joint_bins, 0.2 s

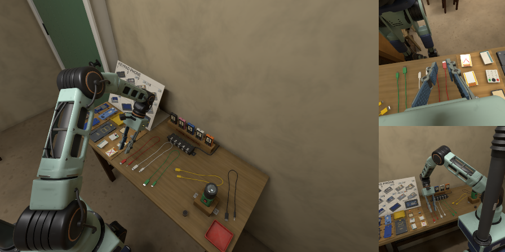R joints -38 55 -20 85 29 82 1, 370 242 105, -62 0 -78, -8 99 6, 28. Torso joints 420. Base. Camera 111 -299 867, 57 37 -73, 60 -79 7

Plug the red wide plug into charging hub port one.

130 143 130 119 134 131 141 52 128 128 128 128
